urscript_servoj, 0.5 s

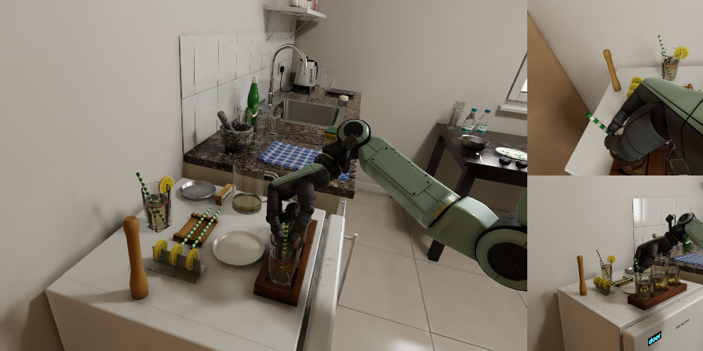R joints 35 -1 108 52 -98 -7, 475 -28 152, -12 72 -69, 99 5 -12, 0, tips 19 42 148, 22 64 150, 8 53 81, -14 50 72. Torso joints 787. Camera 407 459 527, 22 -87 -45, -95 -29 9
servoj([0.6157, -0.0151, 1.8911, 0.9077, -1.7037, -0.1280])
rq_move(255)
set_thumb([0.019, 0.042, 0.148])
set_index([0.022, 0.064, 0.150])
set_middle([0.008, 0.053, 0.081])
set_ring([-0.014, 0.050, 0.072])
set_torso([0.787])

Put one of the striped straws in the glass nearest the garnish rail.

servoj([0.6178, -0.0164, 1.8814, 0.9040, -1.6962, -0.1395])
rq_move(254)
set_thumb([0.020, 0.045, 0.147])
set_index([0.022, 0.061, 0.149])
set_middle([0.008, 0.053, 0.082])
set_ring([-0.014, 0.049, 0.072])
